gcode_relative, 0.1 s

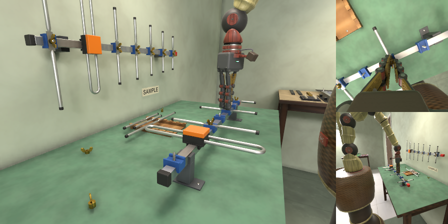R 494 -29 104, 1 -1 -100, -50 -87 0, 9. Base. Camera 428 668 246, 39 -88 -26, -92 -40 0

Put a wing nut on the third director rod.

G91 G1 X0.0 Y0.0 Z0.0 A0.0 B0.0 C-10.0 S20.2
